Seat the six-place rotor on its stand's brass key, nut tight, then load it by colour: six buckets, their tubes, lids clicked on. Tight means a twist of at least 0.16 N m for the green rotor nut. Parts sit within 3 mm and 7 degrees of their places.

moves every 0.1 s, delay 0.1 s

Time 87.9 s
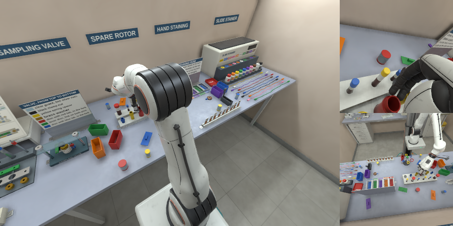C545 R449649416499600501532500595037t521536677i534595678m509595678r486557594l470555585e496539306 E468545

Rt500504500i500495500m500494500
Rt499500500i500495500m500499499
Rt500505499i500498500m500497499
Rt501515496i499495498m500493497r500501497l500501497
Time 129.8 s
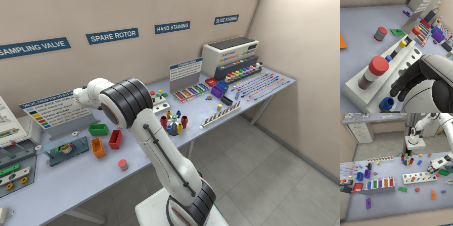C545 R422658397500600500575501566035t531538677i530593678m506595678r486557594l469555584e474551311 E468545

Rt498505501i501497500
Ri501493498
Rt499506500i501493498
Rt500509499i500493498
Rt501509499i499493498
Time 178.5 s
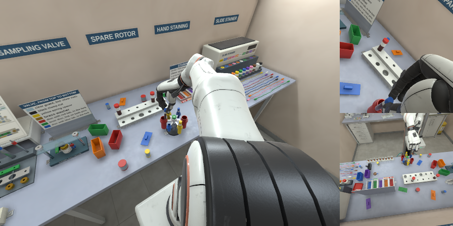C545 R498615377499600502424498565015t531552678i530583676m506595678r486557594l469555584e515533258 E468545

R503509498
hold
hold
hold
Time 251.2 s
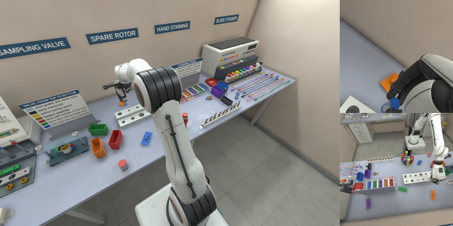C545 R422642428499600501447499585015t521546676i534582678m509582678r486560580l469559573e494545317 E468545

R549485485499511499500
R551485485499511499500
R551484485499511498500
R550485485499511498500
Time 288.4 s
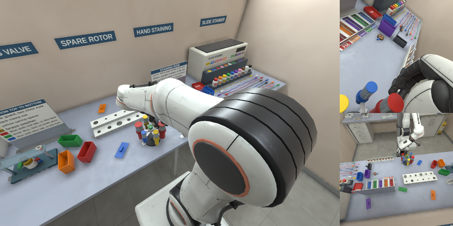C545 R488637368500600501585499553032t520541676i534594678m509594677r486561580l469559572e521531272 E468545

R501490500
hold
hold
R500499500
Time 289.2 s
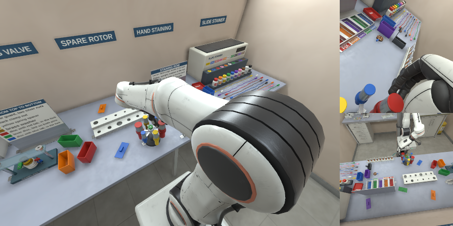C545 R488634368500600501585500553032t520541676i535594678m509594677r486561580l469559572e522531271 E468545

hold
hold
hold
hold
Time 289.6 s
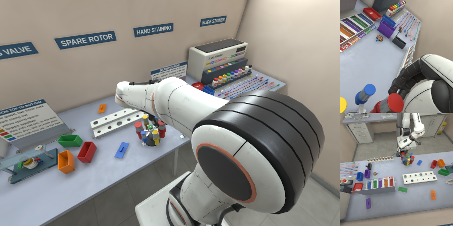C545 R488634368500600501585500553032t520541676i535594678m509594677r486561580l469559572e522531271 E468545

R500502500500500499500
R500505500
R500507499501500499500
R500506499501500499500
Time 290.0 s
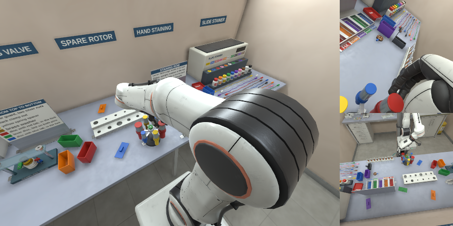C545 R488636368501600501585499553032t520541676i535594678m509594677r486561580l469559572e521531271 E468545

hold
hold
hold
hold
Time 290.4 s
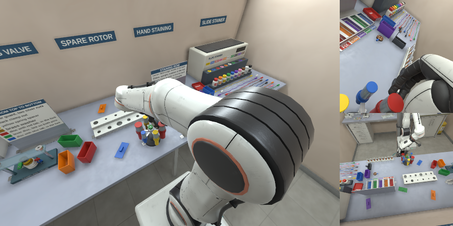C545 R488637368502600502585498553032t520541676i535594678m509594677r486561580l469559572e521531272 E468545

hold
hold
hold
hold
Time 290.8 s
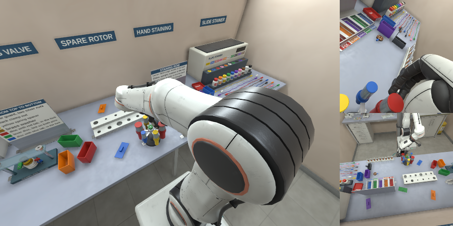C545 R488637368502600502585498553032t520541676i535594678m509594677r486561580l469559572e521531272 E468545

hold
hold
Rt503525493i498487497m499488496
R501499500t501507498i499496499m500496499
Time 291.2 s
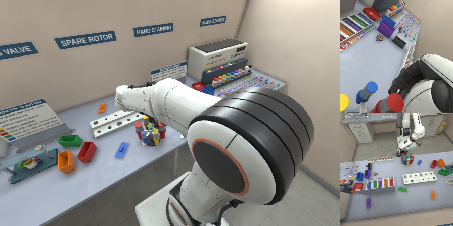C545 R488637368502600502585498553032t520541676i535594678m509594677r486561580l469559572e521531272 E468545

Rt500499500i500501500m500501500
R501498500t500499500i500501500
R500494500t500499500i500502500m500502500
R500488500t500499500i500502500m500502500
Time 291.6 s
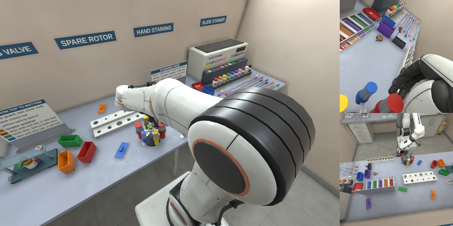C545 R488636368502600502585498553036t520538676i535595678m509596677r486561580l469559572e521531272 E468545

R500477500t500493500i500506500m500507500r500499502l500499502
R500468500t501492500i499506500m500507500l501497504
R501462500499500500500t501494500m500504500r500497508l501497507
R501462500499500501500r500498506l501499504
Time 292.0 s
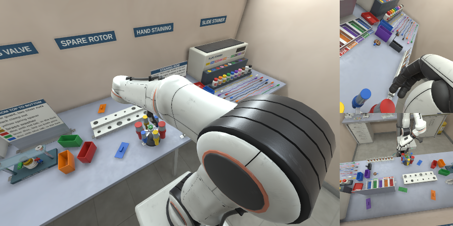C545 R488625368502600502585498553050t521531676i534601678m509603678r486559582l469557575e523531269 E468545

R500463500499500501500l500500503
R500465500r500500503l501500502
R501475501499500500500
R501485501r500500503l501500502
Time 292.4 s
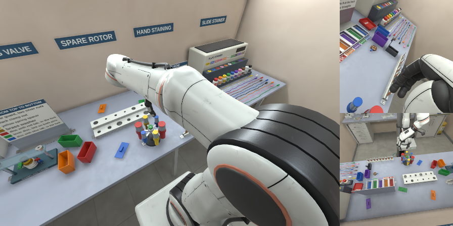C545 R488609368500600501585499553051t521530676i534602678m509603678r486558589l469556580e526532266 E468545

R500493500r500500503l500500502
Rr500500503l500500503
Rr500500503
Rl501500502
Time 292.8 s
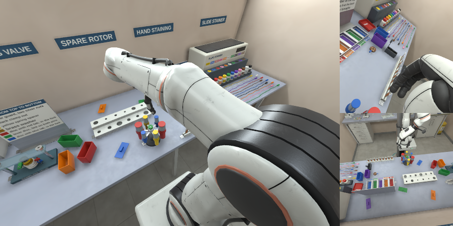C545 R488607368500600500585500553051t521530676i534602678m509603678r486558592l469556583e526532265 E468545

hold
hold
hold
hold
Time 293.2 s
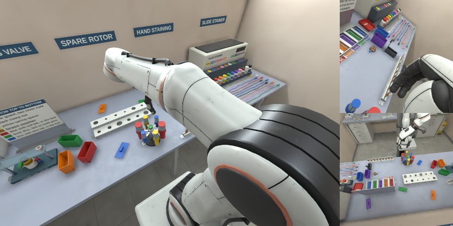C545 R488607368500600500585499553051t521530676i534602678m509603678r486558594l470556584e526532265 E468545

hold
hold
hold
hold
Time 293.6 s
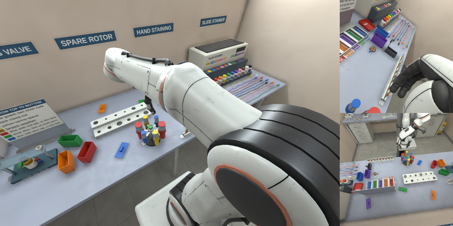C545 R488607368500600500585499553051t521530676i534602678m509603678r486558594l470556584e526532266 E468545

done
